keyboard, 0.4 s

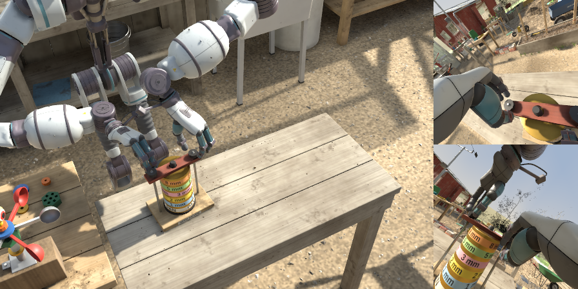R -276 1108 1007, 44 67 -60, 39 -74 -54, 11, tips 22 42 154, 33 73 155, 9 75 155. L -130 1063 1044, 0 100 -1, -91 0 40, 38, tips 22 -29 153, 33 -87 155, 9 -87 154. Base. Camera 2088, -4 71 70, 100 5 0

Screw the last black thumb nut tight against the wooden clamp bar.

R> middle -1 -1 0 L> a2 f4 s3 z5
